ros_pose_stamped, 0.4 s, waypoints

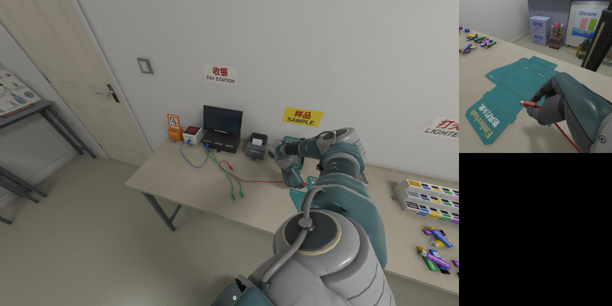R 189 -626 888, -38 -52 -76, -77 64 -6, 0, tips 17 36 124, 16 55 126, 6 45 63, -10 42 56, -22 42 51. Base. Head -42 45. Camera 112 -63 1548, 52 -48 -71, -68 -74 0
pose: {position: {x: 0.1890, y: -0.6258, z: 0.8882}, orientation: {x: 0.388, y: -0.855, z: 0.169, w: 0.300}}
gripper: {position: 0.0000}
thumb: {thumb_x: 0.0167, thumb_y: 0.0357, thumb_z: 0.1242}
index: {index_x: 0.0163, index_y: 0.0553, index_z: 0.1256}
middle: {middle_x: 0.0061, middle_y: 0.0451, middle_z: 0.0633}
ring: {ring_x: -0.0098, ring_y: 0.0425, ring_z: 0.0561}
little: {little_x: -0.0218, little_y: 0.0417, little_z: 0.0513}
base: {forward: 0.0000, left: 0.0000, turn_left: 0.000}
head: {pan: -0.742, tilt: 0.783}

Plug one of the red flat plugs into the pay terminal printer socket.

pose: {position: {x: 0.2657, y: -0.5778, z: 0.9063}, orientation: {x: 0.408, y: -0.856, z: 0.276, w: 0.158}}
gripper: {position: 0.0005}
thumb: {thumb_x: 0.0187, thumb_y: 0.0477, thumb_z: 0.1212}
index: {index_x: 0.0183, index_y: 0.0433, index_z: 0.1216}
middle: {middle_x: 0.0060, middle_y: 0.0450, middle_z: 0.0631}
ring: {ring_x: -0.0099, ring_y: 0.0426, ring_z: 0.0558}
little: {little_x: -0.0213, little_y: 0.0414, little_z: 0.0521}
